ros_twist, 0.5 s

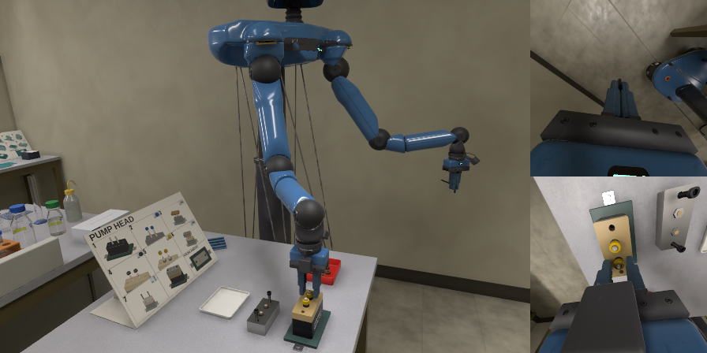R 490 -471 104, 0 0 -100, -92 -39 0, 28. L 520 480 177, 0 0 -100, -55 -84 0, 5. Base. Camera 1031 -1117 659, -71 66 -26, 69 73 -4

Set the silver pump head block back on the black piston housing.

right_twist: {linear: {x: -0.044, y: -0.036, z: 0.103}, angular: {x: 0.02, y: 0.00, z: 0.00}}
right_gripper: {position: 0.068}
left_twist: {linear: {x: 0.000, y: 0.000, z: 0.000}, angular: {x: 0.00, y: 0.00, z: 0.00}}
left_gripper: {position: 0.000}
cmd_vel: {linear: {x: 0.000, y: 0.000}, angular: {z: 0.000}}
